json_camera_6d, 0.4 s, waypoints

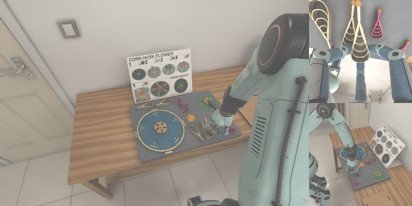R 325 139 776, 1 65 76, 100 3 -3, 33, tips 0 -26 146, 21 12 146, -20 11 146. Base. Camera 755, 0 -65 -76
{"arm": {"position": [0.325, 0.139, 0.776], "rotation": [0.042, -0.758, 0.650, 0.999, 0.027, -0.033], "gripper": 0.033, "thumb": [0.000, -0.026, 0.146], "index": [0.021, 0.012, 0.146], "middle": [-0.020, 0.011, 0.146]}, "base": [0.000, 0.000, 0.000]}

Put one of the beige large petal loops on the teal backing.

{"arm": {"position": [0.218, 0.128, 0.785], "rotation": [-0.523, -0.644, 0.557, 0.852, -0.396, 0.342], "gripper": 0.018, "thumb": [0.000, -0.017, 0.143], "index": [0.011, 0.004, 0.141], "middle": [-0.011, 0.005, 0.142]}, "base": [-0.001, 0.000, 0.000]}
